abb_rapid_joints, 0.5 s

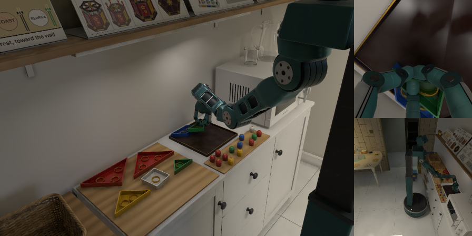R joints 10 39 59 -37 -67 -117, 642 -172 854, 16 -7 -98, -40 91 -13, 0, tips 0 -6 151, 6 3 151, -10 6 152. Torso joints 683. Base. Camera -306 685 1568, 71 -52 -47, -60 -80 -4
MoveAbsJ [10.4,38.7,58.8,-37.4,-66.6,-116.6], vmax, fine, tool0;
g_MoveTo 0.0;
Set_thumb [0.0,-6.3,151.4];
Set_index [5.6,3.2,151.4];
Set_middle [-10.0,5.8,152.4];
Set_torso [682.7];
Set_base [0.0,0.0,0.0];

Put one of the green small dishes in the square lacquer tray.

MoveAbsJ [10.6,40.5,52.5,-37.5,-63.4,-114.7], vmax, fine, tool0;
g_MoveTo 19.1;
Set_thumb [0.0,12.6,139.1];
Set_index [-18.7,-10.8,131.5];
Set_middle [16.7,-9.5,132.1];
